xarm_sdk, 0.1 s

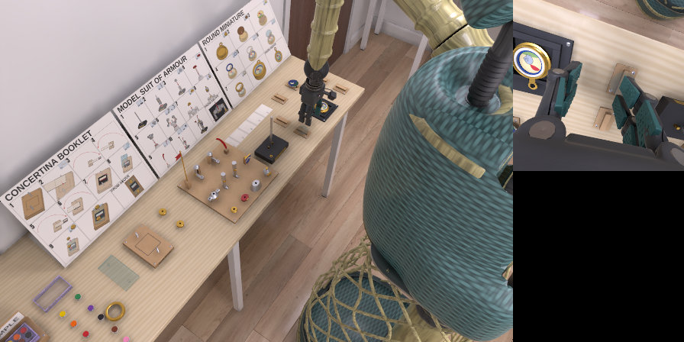R 611 -284 61, 1 0 -100, -12 99 0, 56. Camera -71 739 1324, 41 -44 -80, -73 -68 0
arm.set_servo_cartesian([610.8, -284.2, 61.2, 179.9, 0.4, -173.1])
arm.set_gripper_position(427)

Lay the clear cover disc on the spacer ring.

arm.set_servo_cartesian([605.1, -257.0, 54.7, 179.7, 0.3, -173.0])
